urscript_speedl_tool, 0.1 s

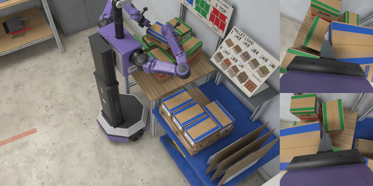R 250 1350 1537, 37 79 49, 76 4 -64, 0. L 62 1353 1679, 56 78 29, 63 -17 -75, 0. Base. Camera 1705, -1 80 60, 100 2 0

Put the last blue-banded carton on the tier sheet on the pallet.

speedl(in_tool([0.000, 0.000, 0.000, 0.00, 0.00, 0.00]), a=5) # right
rq_move(241) # right
speedl(in_tool([0.000, 0.000, 0.000, 0.00, 0.00, 0.00]), a=5) # left
rq_move(254) # left
set_base([-0.006, 0.000, -0.13])
